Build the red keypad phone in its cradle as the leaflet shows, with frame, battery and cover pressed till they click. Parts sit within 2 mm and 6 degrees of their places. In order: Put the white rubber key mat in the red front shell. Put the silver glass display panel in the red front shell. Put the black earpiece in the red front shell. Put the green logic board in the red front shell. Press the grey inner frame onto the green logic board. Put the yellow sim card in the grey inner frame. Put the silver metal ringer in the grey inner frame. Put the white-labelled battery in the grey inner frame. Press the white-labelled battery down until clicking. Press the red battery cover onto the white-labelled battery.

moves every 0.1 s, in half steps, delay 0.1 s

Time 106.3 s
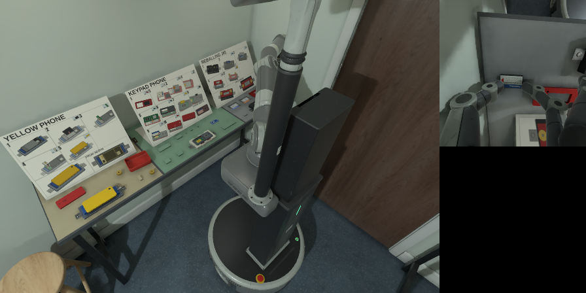C546 R590704596500600500426500432036t500469676i530625656m500529678r470624657e555628504

R500508500
hold
hold
Rt500504500m500496500
Rt500505500
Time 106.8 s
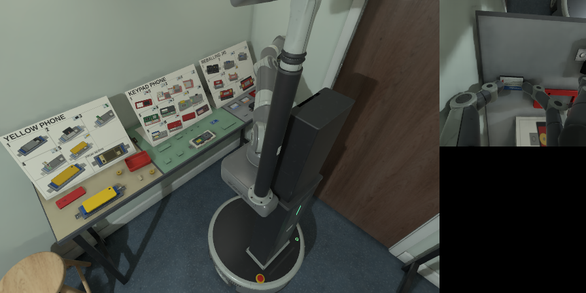C546 R590706596500600500426500432036t500469676i530625656m500529678r470624657e555629504

Rm500496500
Rt500505500m500501500
Rt500505500m500501500
Rt500501500m500499500
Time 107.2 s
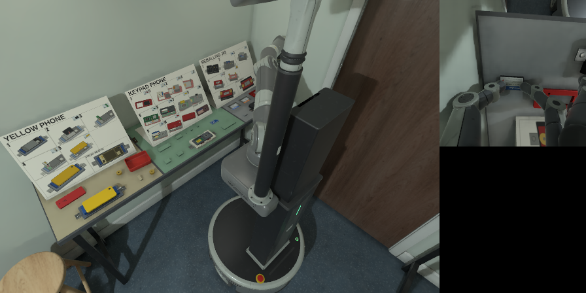C546 R590706596500600500426500432029t500474676i530625656m500526678r470624657e555629504

Rt500502499i500497503m500494499r500498502
Rt500503499i500494505m500491498r500495505
Ri500493506r500493506
Ri500492506r500492506
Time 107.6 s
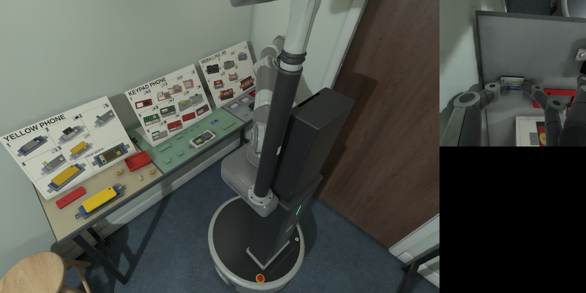C546 R590706596500600500426500432028t500474676i530622659m500526678r470623658e555629504

Ri500492506r500492506
Ri500492506r500492506
Rt500504498i500492505r500492505
Ri500492505r500492505
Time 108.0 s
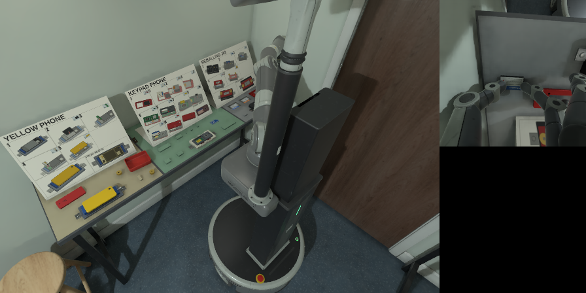C546 R590706596500600500426500432028t500474676i530613666m500526678r470613666e555629504

R500490500i500492505r500492505
R498476499501500498500i500493504r500492504
R493458493507500497500
R487448486512500496500
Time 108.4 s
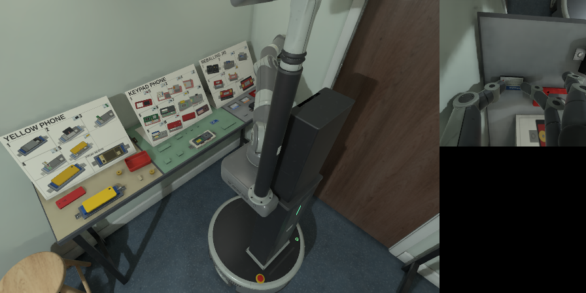C546 R590704596500600500426500432029t500474676i530603672m500526678r470603672e555627504

R482454480515500496500
R478468475518500495500
R478474472519500496500
R472474463521500495500e433422449
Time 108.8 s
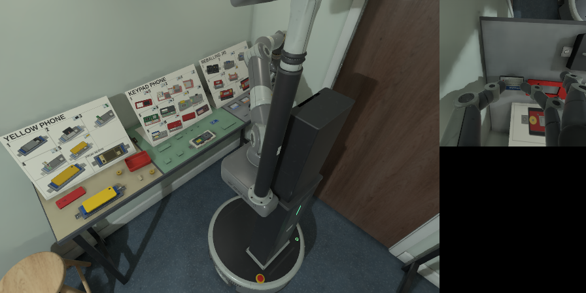C546 R586694593502599512427510433028t500474676i530601673m500526678r470600673e539610498

R466478457522500496500
R458478452522500496500
R451480441522500496500
R442482433524500497500
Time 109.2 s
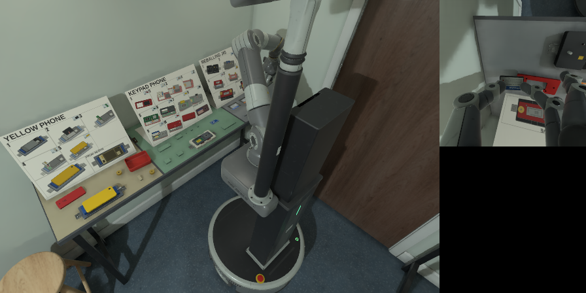C546 R579689584505595530427524436028t500474676i530601673m500526678r470600673e525592485

R437482425523500499500
R434486423519500501500
R434490423515500503500
R434492423514500505500
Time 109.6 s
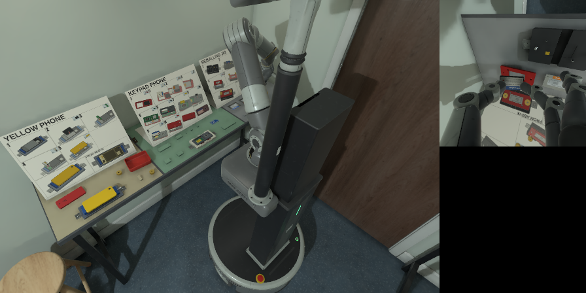C546 R565685569506588547428536441028t500474676i530601673m500526678r470600673e517575463

R434492423511498505500
R434494423505498506500
R433496424503498507500
R430496425502498508500
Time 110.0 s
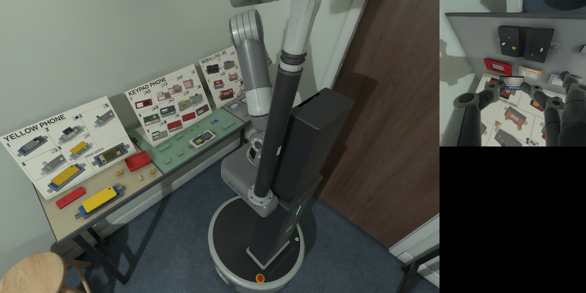C546 R550683551502584554427538444028t500474676i530601673m500526678r470600673e521563442

R442496436500498507500e542474439
R459498454498498506500e533482460
R468500466498498506500e519490469
R468498468497498505500e513494470
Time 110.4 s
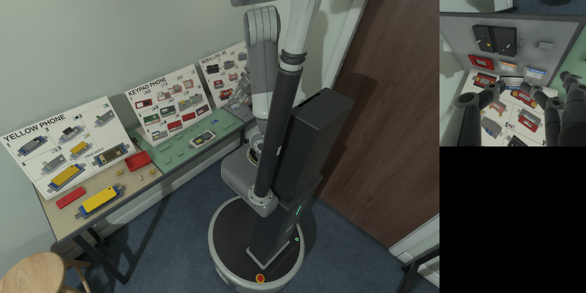C546 R538682537497583555425535443028t500474676i530601673m500526678r470600673e530557428

R471498468497498505500e512496472
R475500473e509496477
R477500477498500503500
R479498478498500503500
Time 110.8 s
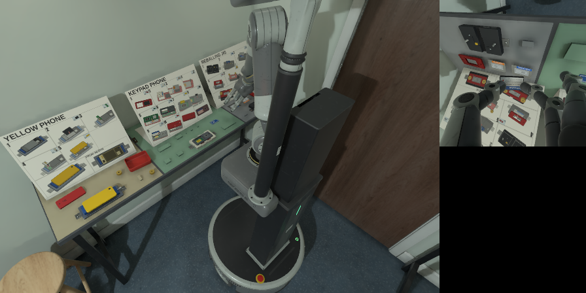C546 R531682530494584554425532442028t500474676i530601673m500526678r470600673e533556422

R480500476498498503500
R480500476498498503500
R476498471495500504500
R455498452483498503500
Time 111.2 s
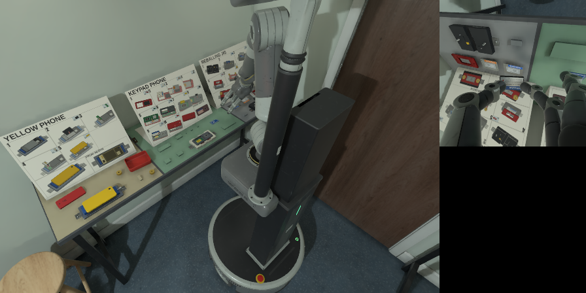C546 R527682525491584553425529441028t500474676i530601673m500526678r470600673e533555417

R436498434473496503500e400520448
R429498427470498501500e410524447
R432500426468498500500e431524455
R434502427471498499500e450522463
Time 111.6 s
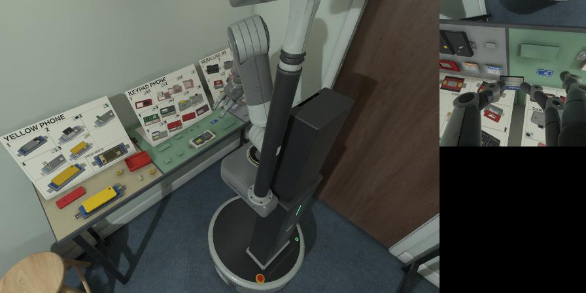C546 R514682511489592538425517436028t500474676i530601673m500525678r470600673e516559406

R432504429474498499500e463518465
R432506426475498497500e470516467
R430508425476498496500e477516467
R429510427481500496500e482514466
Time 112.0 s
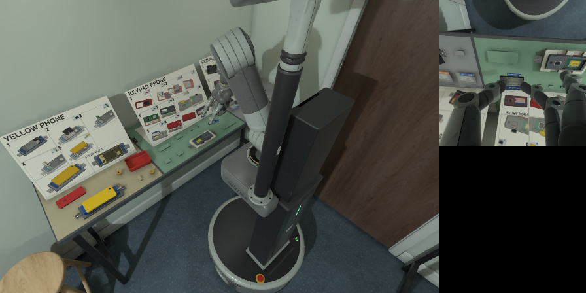C546 R499682495490597520426506433028t500474676i530601673m500525678r470600673e506563397

R430514425483500496500e484514467
R430518425485498494500e486514471
R432522429486498493500e485516475
R441528437487500494500
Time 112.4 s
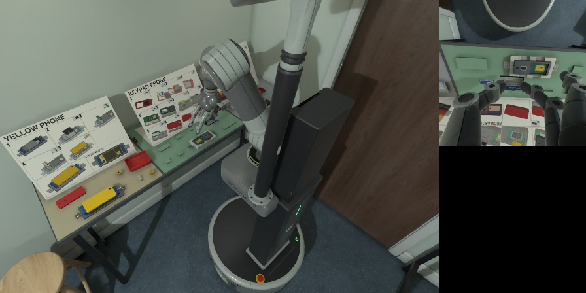C546 R484685478494600508426501433028t500474676i530601673m500525678r470600673e502567388

R452536447489500495500
R466544464492500494500
R482546480495500497500
R493536493
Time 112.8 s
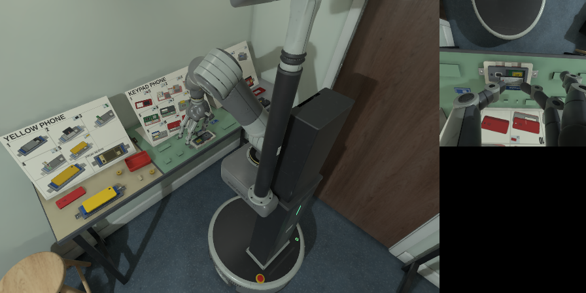C546 R473693466500600501426501433028t500474676i530601673m500525678r470600673e496572385

R499522497
R500512500
R500504500
hold
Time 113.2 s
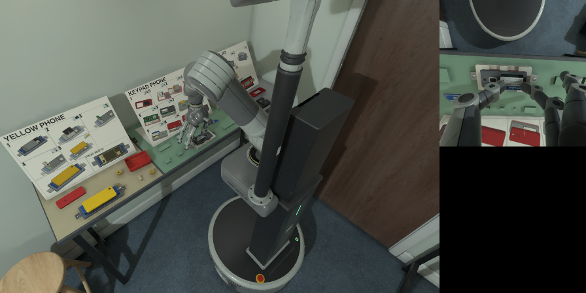C546 R472699465500600500426500433028t500474676i530601673m500525678r470600673e493573386

hold
hold
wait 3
R499502502
R499506502
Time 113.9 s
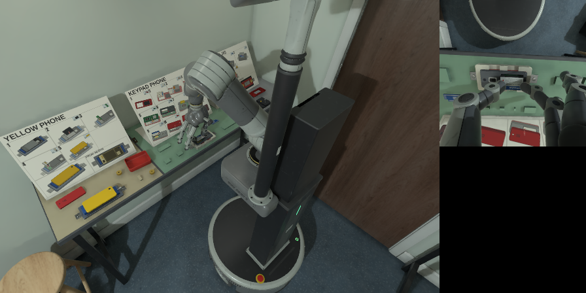C546 R472699465500600500426500433028t500474676i530601673m500525678r470600673e493573387

R500510500
R500512500
R500510500r500501500
Rt500503499i500505497m500495498r500507497
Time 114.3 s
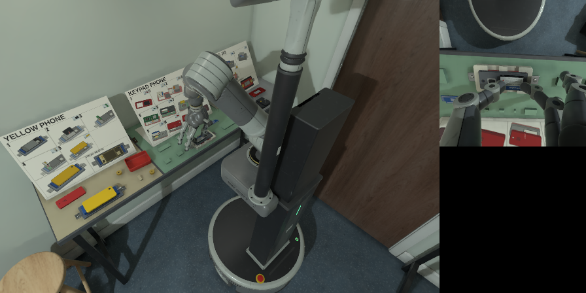C546 R472701465500600500426500433028t500474676i530601673m500525678r470600673e492574387

Rt500499500i500516490m500499499r500517490
Rt500497500i500519487m500501500r500519487
Rt500497500i500518487m500502500r500516489
Ri500510493r500510492
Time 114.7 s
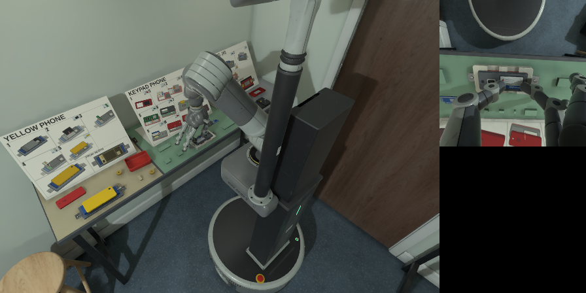C546 R472701465500600500426500433030t500472676i530617663m500526678r470617663e491574387

Ri500505496
hold
Ri500501499
hold
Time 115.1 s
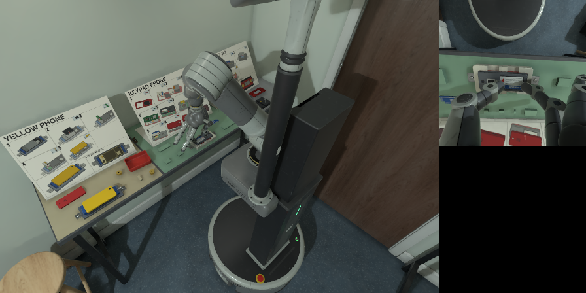C546 R472701465500600500426500433033t500471676i530623659m500527678r470624657e491574387

hold
R500496500
R500494500t500504500i500502498m500496500
R500494500t500505500
Rm500495500
Rt500505500m500495500
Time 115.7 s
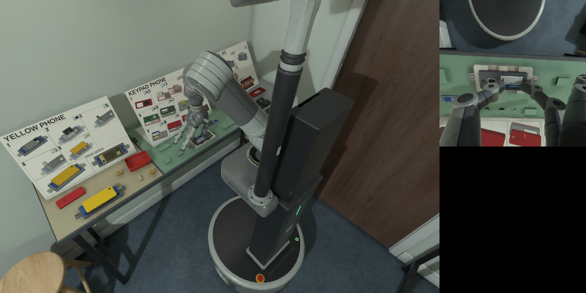C546 R472700465500600500426500433028t500473676i530623659m500525678r470624657e492574387

Rt500501500m500499500
Rt500503499i500501499m500496499r500498502
Rt500502500i500502498m500498500r500500499
Ri500502498m500497499r500499501
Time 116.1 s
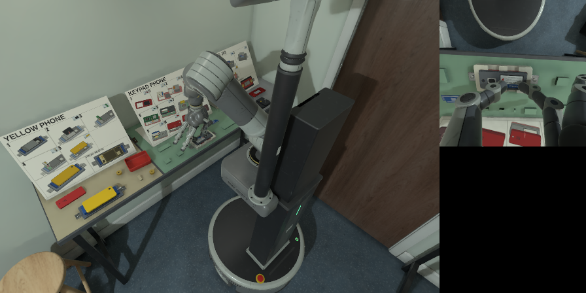C546 R472700465500600500426500433021t500477675i530622659m500521678r470624657e492574387

Rt500504499i500499501m500494498r500496503
Rt500501500i500503497m500499500r500503497
Rt500503499i500501499m500496499r500501499
R500506500t500500501i500504496m500501501r500506495
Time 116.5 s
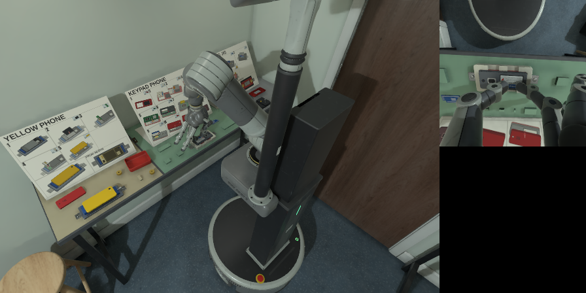C546 R472700465500600500426500433014t500479675i530621661m500516676r470619662e492574387

R500510500t500499501i500505496m500503502
R502510501
R502510501m500502501
R500514500
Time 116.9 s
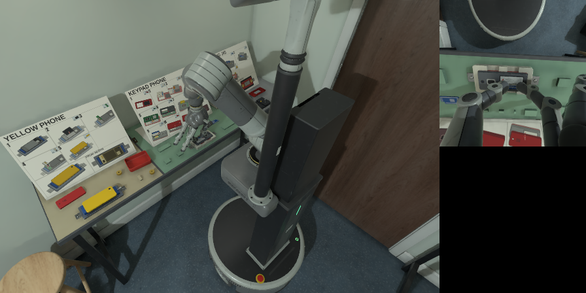C546 R472701465500600500426500433014t500480675i530623658m500518678r470624658e491574388

R500518500t500498501m500502501
Rt500497501
Rm500502501
Rt500496502
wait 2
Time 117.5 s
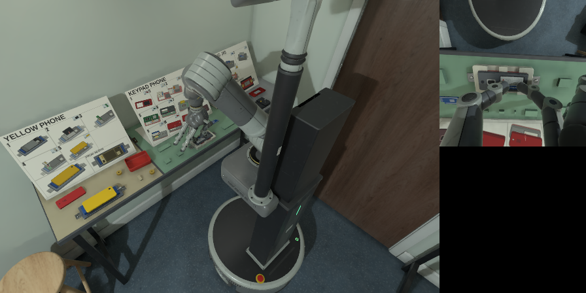C546 R472702465500600501426500433015t500481675i530625657m500518677r470624657e491575388

R501508498t500495502m500503501
R501500498t500492501m500506501
R501490498t500491501m500508501
R502482501t500492501m500507501
hold
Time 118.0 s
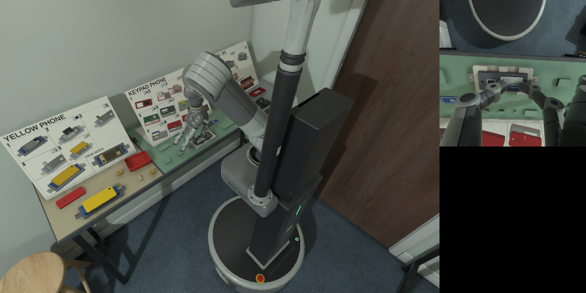C546 R472701465500600500426500433025t500475676i530625657m500523678r470624657e492574387

R500496500
hold
hold
hold
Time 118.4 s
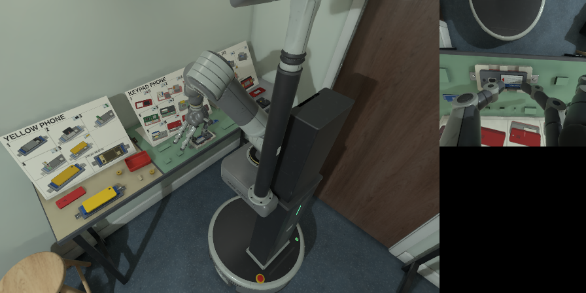C546 R472699465500600500426500433032t500471676i530625657m500526678r470624657e493573387

Re487512491
Re472526478
R498500499e466536472
Re466540472
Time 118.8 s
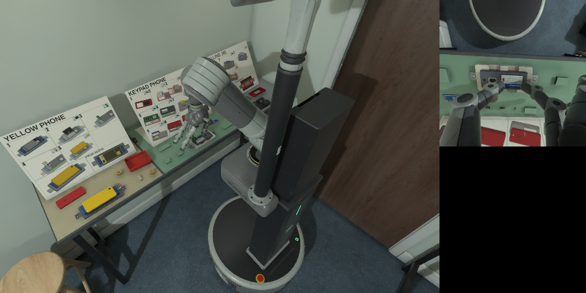C546 R472699465500600500426500433032t500471676i530625657m500526678r470624657e490576384

Re465542473
Re467544474
Re469544478
Re469546478
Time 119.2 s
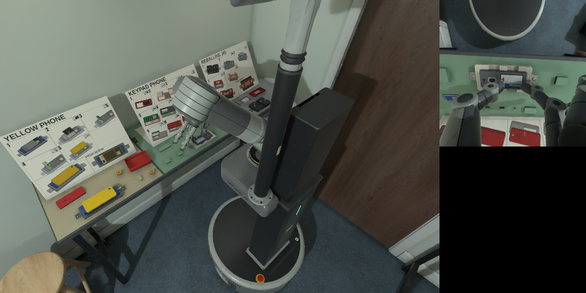C546 R472699465500600500426500433032t500471676i530625657m500526678r470624657e482585378

Re468548480
Re468550483
Re471550485
Re471552485
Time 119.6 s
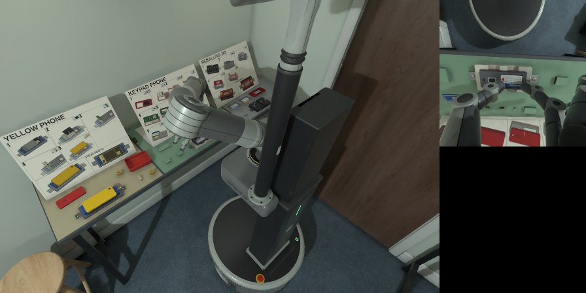C546 R472699465500600500426500433032t500471676i530625657m500526678r470624657e475596372

Re473552486
Re475552490
Re476554493
R500498500e480546494
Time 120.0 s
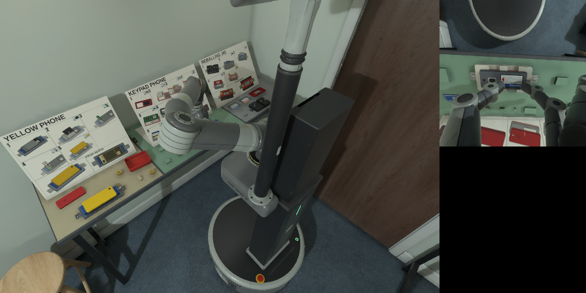C546 R472699465500600500426500433032t500471676i530625657m500527678r470624657e470608369

R500488500e492520497
R502474501502502504500e506496492
R503460499508502510500e520484482
R502454497511500515500e528482471
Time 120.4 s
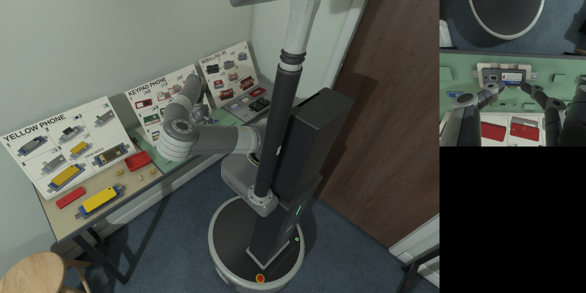C546 R472695465498600502426500433032t500471676i530625657m500527678r470624657e468613367

R502452497514500519500e529486464
R503450499514500519500e529488464
R503452499513500516500e528490471
R500458500511500512500e521496476
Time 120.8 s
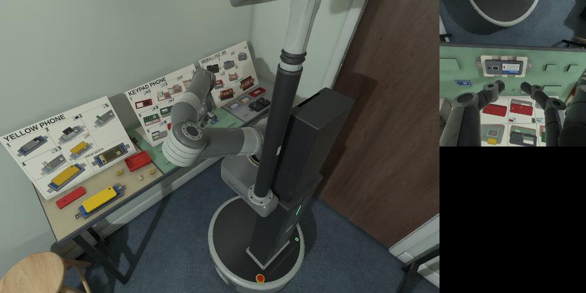C546 R473684465484598512426496433032t500471676i530625657m500527678r470624657e474609360

R500470500505500506500
R500480500
R500490500500500500500
hold
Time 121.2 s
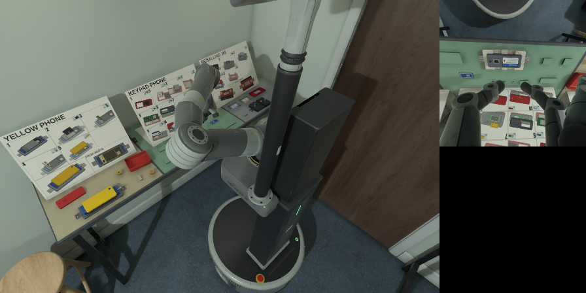C546 R472678465479597516426495433032t500471676i530625657m500527678r470624657e478608356

R502500501
hold
hold
hold
B500500503
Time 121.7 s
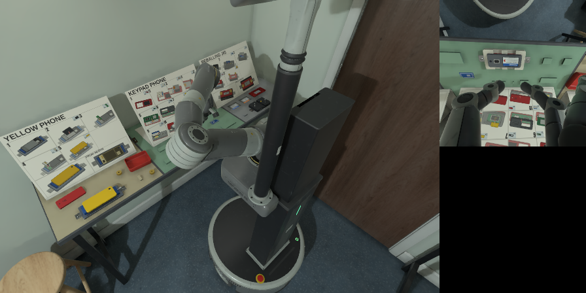C546 R473678465479597516426495433032t500471676i530625657m500527678r470624657e478608356

B500500511
B500500521
B500500530
R498500499 B500500539
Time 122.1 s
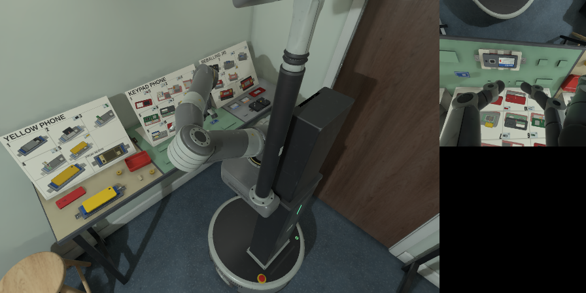C546 R470678461479597515429495430032t500471676i530625657m500527678r470624657e479608354

B500500547
B500500555
R501500498 B500500561
B500500567
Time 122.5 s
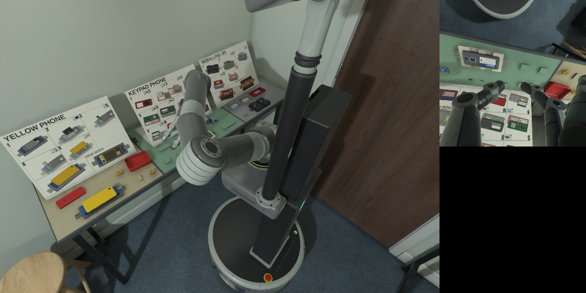C546 R461678447477597511441495420032t500471676i530625657m500527678r470624657e486608343

B500500572
B500500575
B500500577
B500500579
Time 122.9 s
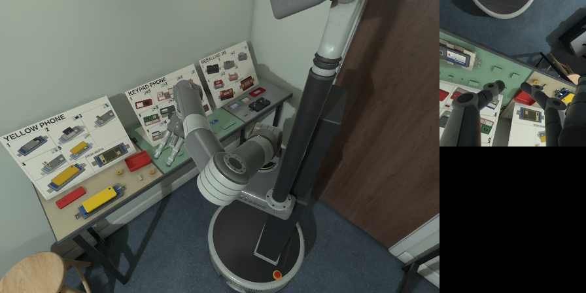C546 R452678425475597506460495408032t500471676i530625657m500527678r470624657e500608329

R500500500499498502500 B500500579
B500500578
R500500500500500500500 B500500575
B500500572
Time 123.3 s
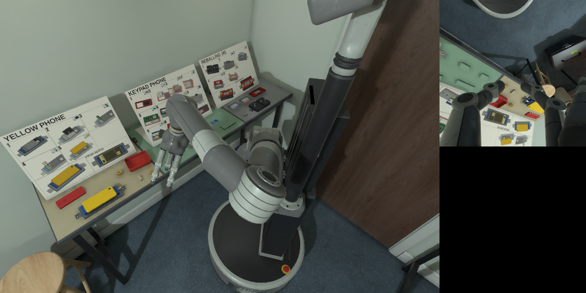C546 R449678399474597499484495401032t500471676i530625657m500527678r470624657e519608318

B500500567
B500500561
B500500554
R499498502 B500500547
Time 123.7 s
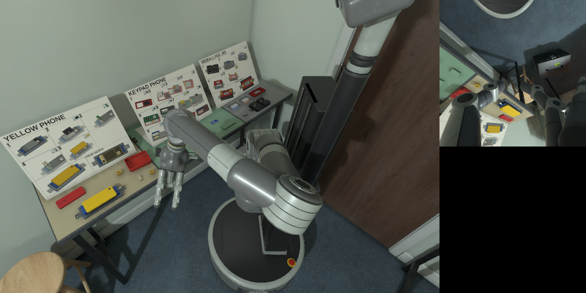C546 R451678377475597494505495400032t500471676i530625657m500527678r470624657e537608312

B500500539
R501500503 B500500530
B500500521
B500500512
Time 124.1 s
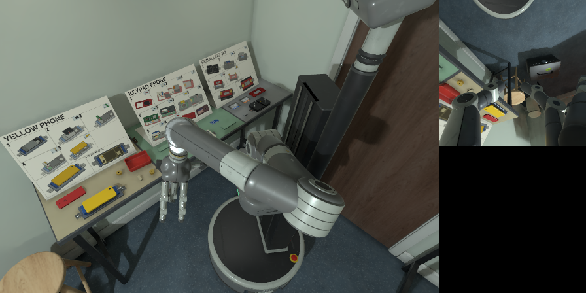C546 R454678366476597491516495401032t500471676i530625657m500527678r470624657e547608310

R499500502 B503500508
B514500517
B527501533
B536502544
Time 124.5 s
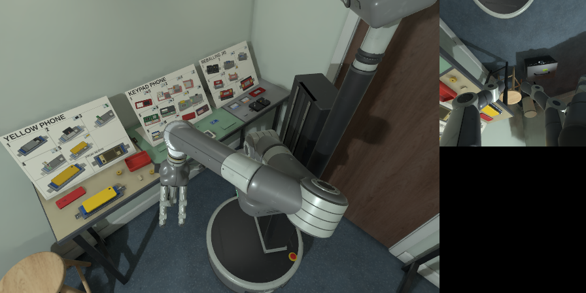C546 R452677361476596490521495402032t500471676i530625657m500526678r470624657e549608310

R499500497 B536501542
B527501531
B512500515
R502498504
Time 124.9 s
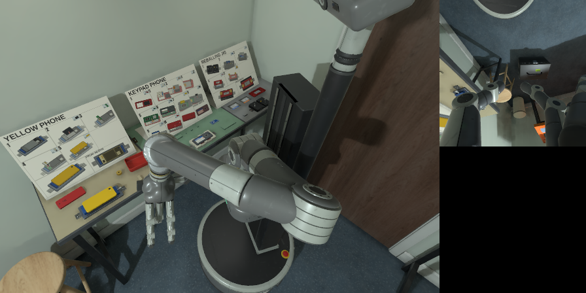C546 R443678346478597487532495405032t500471676i530625657m500527678r470624657e545608307

hold
hold
hold
hold
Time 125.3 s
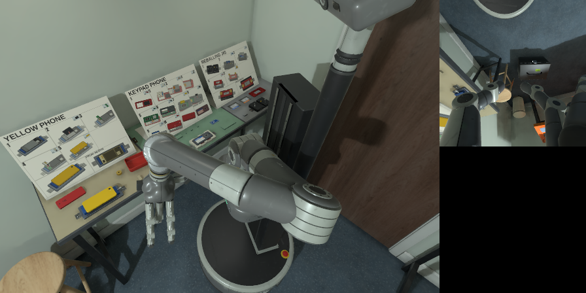C546 R443678347477597487531495405032t500471676i530625657m500527678r470624657e545607307

R493504503500496500500
R484508506502494501500
R466510511503492502500
R450512516504488505500
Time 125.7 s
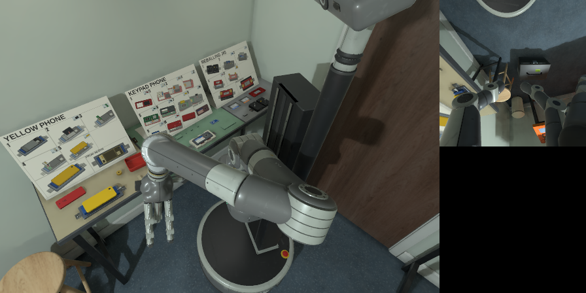C546 R441679348477597487534496406032t500471676i530625657m500527678r470624657e543607306

R434512522501488513500
R422512529500490522500e435512489
R420510527499492529500e443522487
R420510527499492533500e450524487
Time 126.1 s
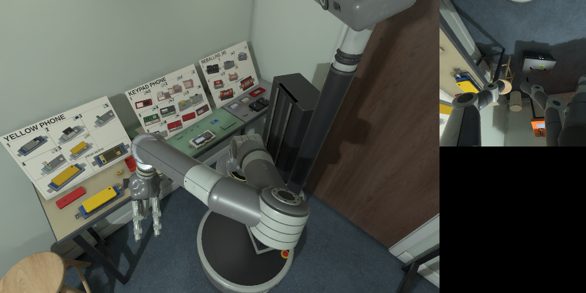C546 R425682353468594486542501409032t500471676i530625657m500527678r470624657e528608304

R421510530503492531500e446526490
R416510530506494526500e440526492
R412510529507496522500e429528497
R409510529509496516500e425528499
